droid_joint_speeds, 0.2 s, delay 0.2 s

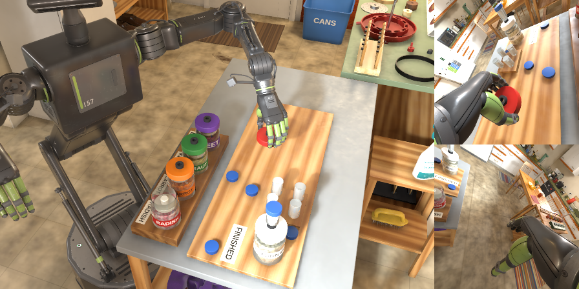R joints 52 83 -12 128 87 -97 39, 358 -351 281, 0 0 -100, 100 0 0, 96, tips 15 -12 123, 21 106 124, 4 106 125, -13 107 122, -28 104 102. L joints 105 82 -108 112 83 -50 12, 458 353 112, 1 0 -100, -93 36 0, 71, tips 15 -4 125, 21 -88 126, 4 -92 125, -13 -90 122, -27 -87 109. Torso joints 377. Base. Camera 1112 -414 991, -56 48 -68, 65 76 0

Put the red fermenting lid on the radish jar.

[-0.01, 0.00, 0.00, 0.00, 0.00, 0.01, 0.00, 0.00, 0.000, 0.000, 0.000, 0.000, 0.000, 0.000, 0.000, 0.000, 0.000, 0.000, 0.000, 0.000, 0.000, 0.000, 0.000, -0.01, -0.76, 0.16, 0.34, -0.56, -0.73, 1.83, 0.42, -0.002, 0.009, 0.001, 0.000, 0.000, 0.000, 0.000, 0.000, 0.000, 0.000, 0.000, 0.000, 0.000, 0.000, 0.000, 0.002, 0.000, 0.000, 0.00]
